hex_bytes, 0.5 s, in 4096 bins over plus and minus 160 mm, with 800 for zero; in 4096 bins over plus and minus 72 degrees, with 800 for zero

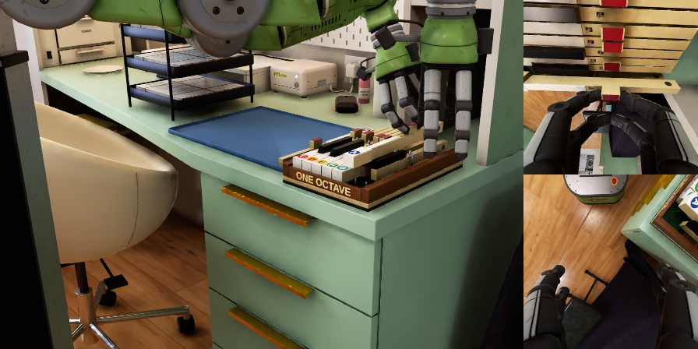R 232 231 765, 0 100 0, 19 0 98, 126, tips 18 -74 147, 18 74 147, -18 74 147, -18 -74 147. L 277 299 1053, 31 89 -33, 73 0 69, 19, tips 18 17 145, 18 -18 146, -18 -5 141, -18 5 141. Base. Camera 407, -1 35 94, 100 3 0

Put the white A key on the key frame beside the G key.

80080080080080080000080080080080080080080080080080080080088A7FE9028048097FEF63800800800800800800800800800800800800800800800
